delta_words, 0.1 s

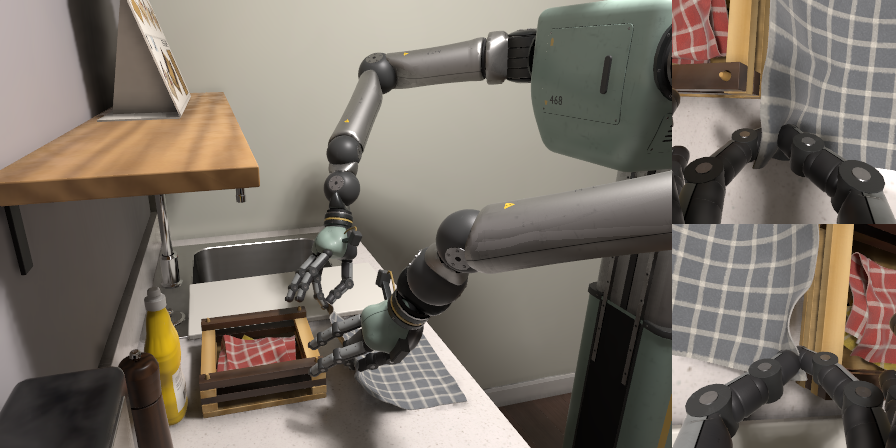R -17 466 861, -11 84 -53, -85 -35 -38, 0, tips 0 2 141, 23 78 145, 0 11 149, -23 78 145. L 35 469 656, -40 84 37, 92 34 21, 0, tips 0 3 145, 23 -77 146, 0 -9 148, -23 -78 145. Base. Camera 1465, 0 33 94, 100 1 0

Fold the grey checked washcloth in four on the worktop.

R right 0t500520487i500500500m500454466 L left 1 up 1 away 1 tipaway 0 open 1t500473482m500542470r500500500 B500500500
